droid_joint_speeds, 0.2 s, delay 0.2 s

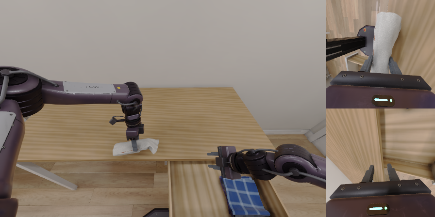R joints 83 94 -111 140 -37 -19 27, 357 -216 930, 40 34 -85, -91 0 -42, 38. L joints 102 24 -122 89 -72 29 63, 436 132 924, -34 -1 -94, 94 2 -34, 45. Torso joints 769. Base. Head 0 45. Camera 136 -1 1482, 70 0 -71, 0 -100 0

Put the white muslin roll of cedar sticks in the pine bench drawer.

[0.00, -0.01, 0.00, 0.00, 0.00, -0.01, 0.01, 0.65, 0.00, 0.01, 0.00, 0.00, 0.00, 0.00, -0.01, 0.61, 0.000, -0.008, -0.039, 0.00, 0.00, 0.00]
